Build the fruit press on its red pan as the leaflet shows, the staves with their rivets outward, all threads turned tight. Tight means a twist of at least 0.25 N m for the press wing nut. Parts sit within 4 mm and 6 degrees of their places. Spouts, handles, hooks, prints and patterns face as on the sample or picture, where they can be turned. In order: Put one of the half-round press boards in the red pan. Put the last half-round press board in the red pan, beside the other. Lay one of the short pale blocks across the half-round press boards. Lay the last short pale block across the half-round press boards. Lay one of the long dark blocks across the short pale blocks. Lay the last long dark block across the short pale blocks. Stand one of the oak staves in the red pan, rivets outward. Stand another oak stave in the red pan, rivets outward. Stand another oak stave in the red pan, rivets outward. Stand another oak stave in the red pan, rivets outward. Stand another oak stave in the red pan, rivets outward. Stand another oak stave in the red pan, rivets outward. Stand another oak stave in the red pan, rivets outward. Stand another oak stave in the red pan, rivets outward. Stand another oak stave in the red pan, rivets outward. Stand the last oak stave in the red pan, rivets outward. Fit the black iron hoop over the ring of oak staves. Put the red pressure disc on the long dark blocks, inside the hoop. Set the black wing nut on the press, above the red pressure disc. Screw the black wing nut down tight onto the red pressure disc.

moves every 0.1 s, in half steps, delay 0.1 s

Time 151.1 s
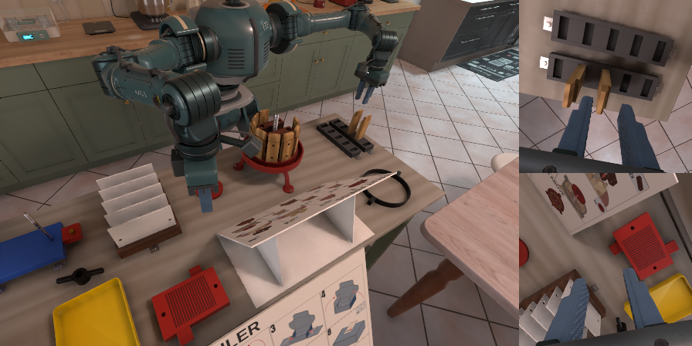C545 R482600331500600500521500402036e432565384 L609625476499600500450500587027e607572552

L504526501
L500510500
hold
hold
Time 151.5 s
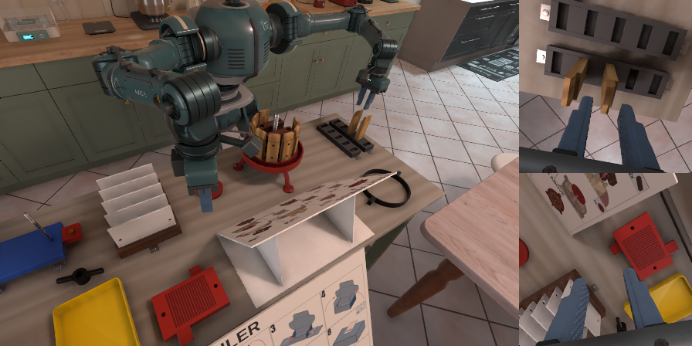C545 R482600331500600500521500402036e432565384 L611631477500600500450500587027e606574553

L498518501499500498500
L496538501
L496546501501500497500
L500540500
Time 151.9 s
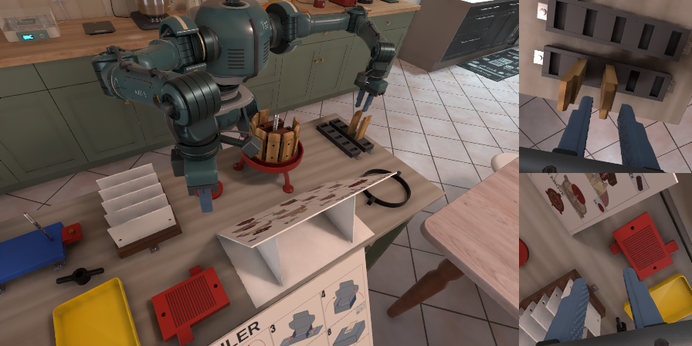C545 R482600331500600500521500402036e432565384 L610635478501600500450501587027e606575553

L500524500
hold
hold
L500500500500500500473
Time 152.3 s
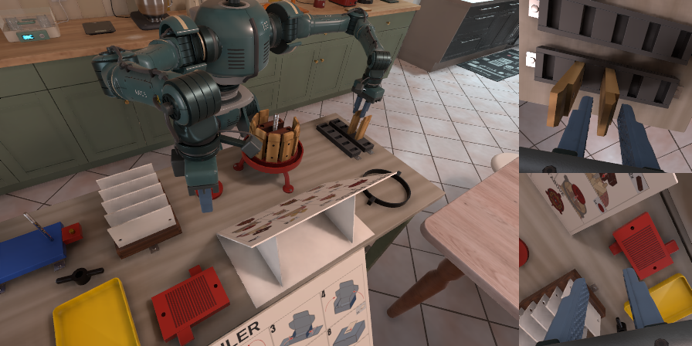C545 R482600331500600500521500402036e432565384 L610641478501600500450501587027e607577553

hold
hold
hold
hold
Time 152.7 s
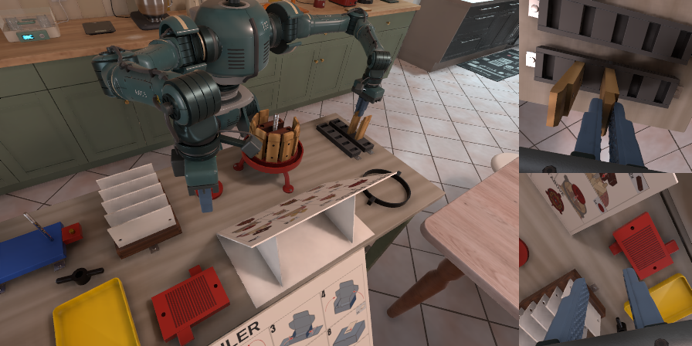C545 R482600331500600500521500402036e432565384 L610641478501600500450501587008e607577553

hold
L500496500
L500478500
L497456499
L487434494500502500500
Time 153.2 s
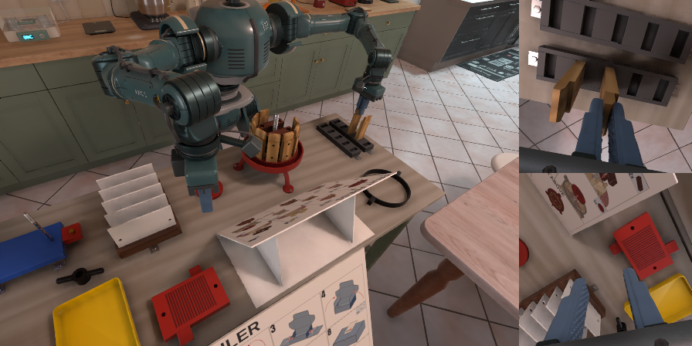C545 R482600331500600500521500402036e432565384 L610638478501600500450501587008e607576553

L473422489500506500500
L443432478501512502500e504470482
L418450468501518502500e508472463
L402464463500520500500e509474454
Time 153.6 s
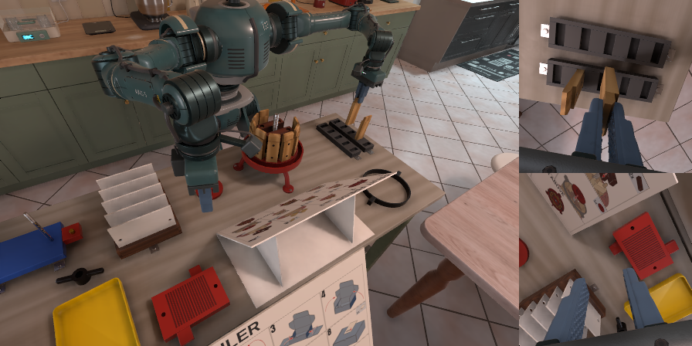C545 R482600331500600500521500402036e432565384 L602623475501600500456501590008e607572551

L397472463501520502500
L395472462501522502500
L394474460499522503500
L394474460499522503500
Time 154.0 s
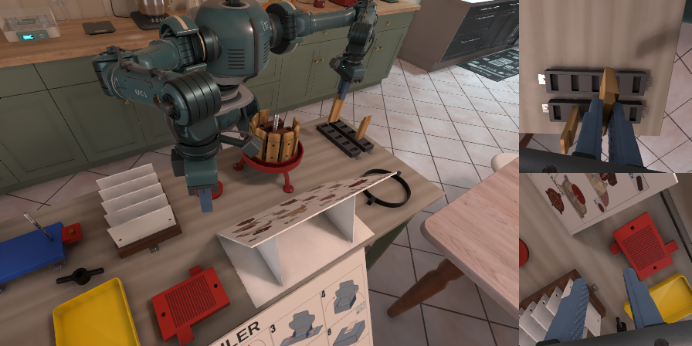C545 R482600331500600500521500402036e432565384 L580617467501600500470500595008e608567539

L394474460501522502500e493462409
L394472460501522502500e484458404
L394472460500522500500e477462402
L392474460499522503500e468466401
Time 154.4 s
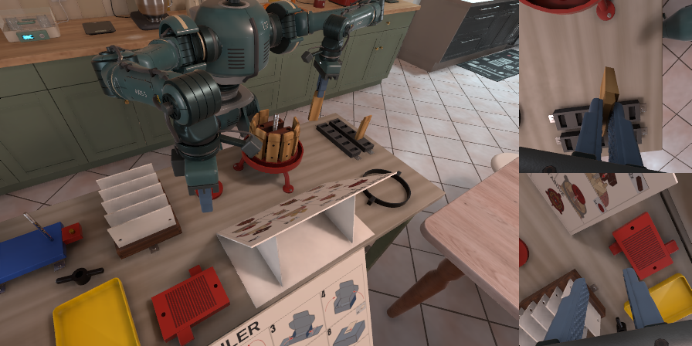C545 R482600331500600500521500402036e432564384 L558612460501600500486500599008e607559520

L395474462499522503500
L397474463499520503500
L399476462501520502500
L416490469500518500500
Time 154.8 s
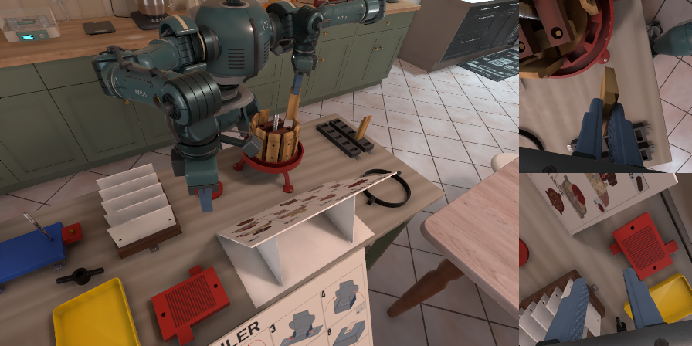C545 R482600331500600500521500402036e432564384 L535606452500600500501500600008e598552499

L436506476498514501500e459488447
L463524486
L485532493
L497524499500502500500
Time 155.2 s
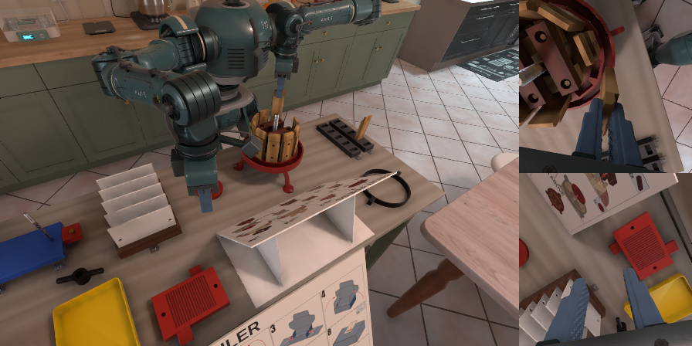C545 R481600331500600500521500402036e432565384 L523609448500600500509500600008e589550486

L500510500500502500500
hold
hold
L500508487
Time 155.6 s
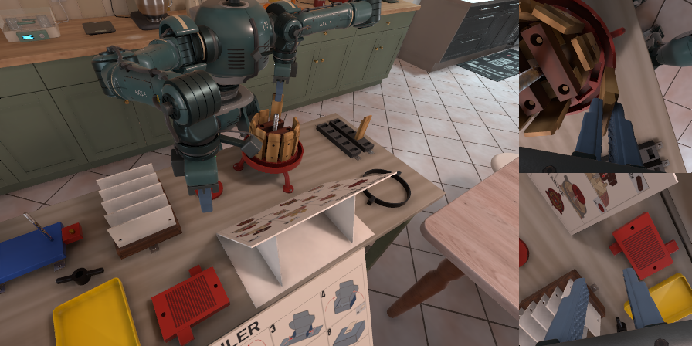C545 R482600331500600500521500402036e432565384 L523611448500600500510500599008e589552485

L496516476499500498500
L496522476501500496500
L497522480
L498524490
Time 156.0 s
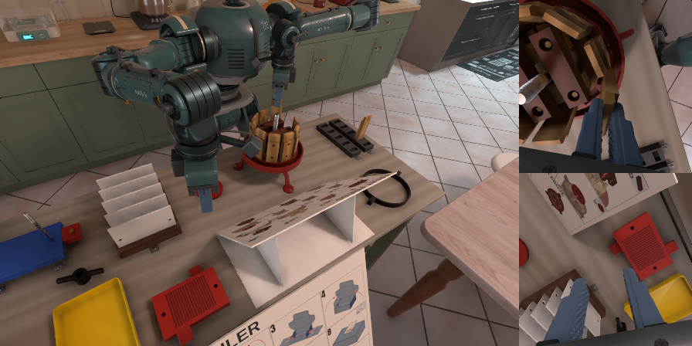C545 R482600331500600500521500402036e432565384 L523614444502600500510500599008e587553482

L501524496
L500526500
L500530500
L500534500
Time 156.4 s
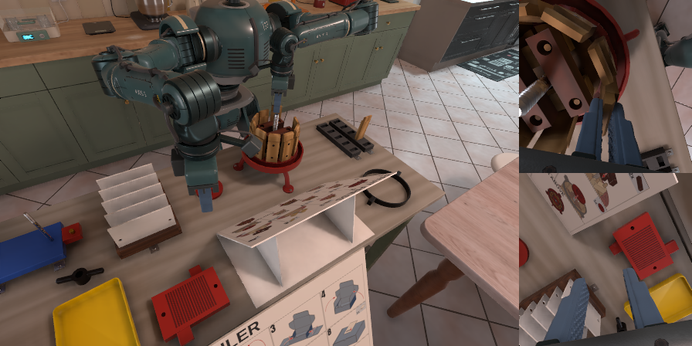C545 R482600331500600500521500402036e432564384 L522619443502600500510500599008e587555480

L502536499
L502530499
L502530499
L502532499500500500500e499506496
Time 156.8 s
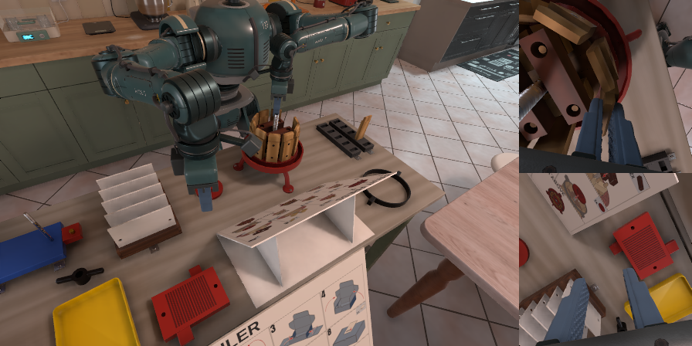C545 R481600331500600499521499402036e432564384 L522622443502600500510500599008e587557479

L502528499e499502498
L500516500e499504498
L500504500
L500502500
